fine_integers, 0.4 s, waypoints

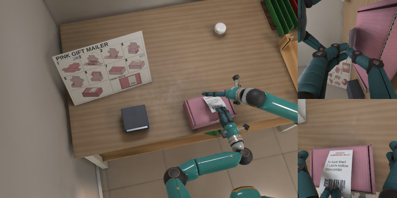R 610 -164 944, 55 16 -82, -7 -97 -24, 126, tips 0 -89 137, 12 88 138, -12 88 138. L 522 -120 939, 96 -7 -27, -27 1 -96, 0, tips 0 6 145, 12 -5 146, -12 -6 146. Base. Camera 281 317 2146, 32 -12 -94, -35 -94 0
60951,-16390,94429,-28081,2014,-8245,12610,0,-8854,13653,1151,8816,13792,-1152,8795,13756,52181,-11986,93915,-13758,14638,-11207,0,0,612,14465,1151,-485,14644,-1152,-598,14556,0,0,0

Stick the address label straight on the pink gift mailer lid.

60951,-16398,94444,-28085,2012,-8246,12610,0,-8856,13649,1151,8805,13721,-1152,8803,13746,52183,-11992,91295,-13750,14648,-11224,28,0,-1591,13148,1152,1398,13675,-1151,965,13792,-19,10,0
